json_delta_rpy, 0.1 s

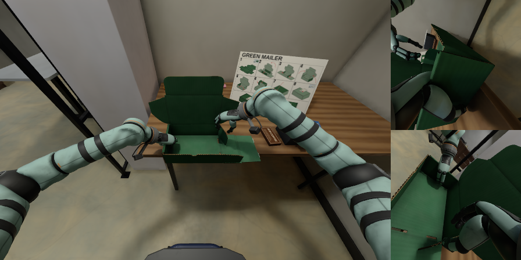R 569 -120 882, 9 1 -100, 46 88 5, 30, tips 13 18 104, 18 60 105, 4 60 105. L 555 116 798, 42 7 -90, -12 99 2, 6, tips 11 -26 103, 18 -43 106, 3 -45 104. Base. Head 0 34. Camera 198 0 1279, 68 0 -73, 0 -100 0

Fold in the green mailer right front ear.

{"right": {"position": {"x": -6.2, "y": -3.7, "z": -0.2}, "rotation": {"roll": 1.0, "pitch": 1.0, "yaw": -3.1}, "grip": 0.45, "thumb": {"thumb_x": 0.2, "thumb_y": -6.2, "thumb_z": 0.0}, "index": {"index_x": 0.0, "index_y": 5.8, "index_z": 0.0}, "middle": {"middle_x": 0.0, "middle_y": 5.8, "middle_z": 0.0}}, "left": {"grip": 0.00}}
